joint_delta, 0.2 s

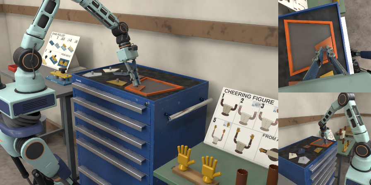R joints 11 24 -11 108 -24 40 81, 476 -261 43, 4 -37 -93, -100 -9 -1, 12. Torso joints 380. Base. Camera -582 -1319 501, 68 66 -33, 70 -71 0

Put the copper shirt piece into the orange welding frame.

R499500499502499498502488 B500500500
